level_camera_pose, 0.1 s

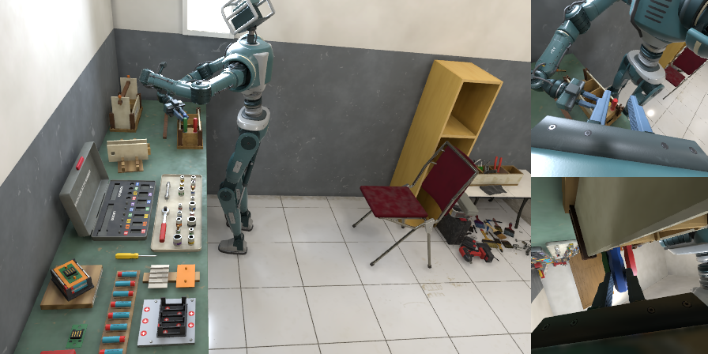R -337 991 1982, 69 26 -67, 70 0 72, 22. L -347 789 1879, 56 50 66, 76 0 -65, 31. Base. Camera 1143, 6 56 83, 99 -11 0
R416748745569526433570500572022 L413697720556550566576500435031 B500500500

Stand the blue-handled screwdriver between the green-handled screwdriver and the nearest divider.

R416749745569526433570500572000
